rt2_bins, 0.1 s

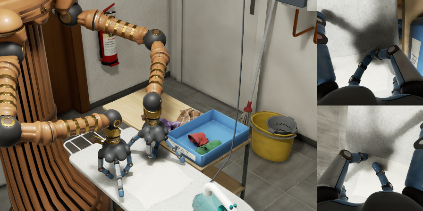R 552 -280 897, 0 0 -100, 83 56 0, 23, tips 0 -21 177, 147 0 157, 0 22 178, -145 0 158. L 655 -99 895, 0 0 -100, 0 100 0, 0, tips 0 14 173, 135 0 166, 0 -6 170, -135 0 166. Base. Camera 1269 -1575 2124, -32 80 -52, 93 36 -2

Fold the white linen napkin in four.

0 127 128 128 128 128 128 215 128 128 128 128 128 128 127 129 129 128 128 128 127 129 128 128 128 128 219 128 128 128 128 128 128 128 128 128 128 128 128 128 128 128
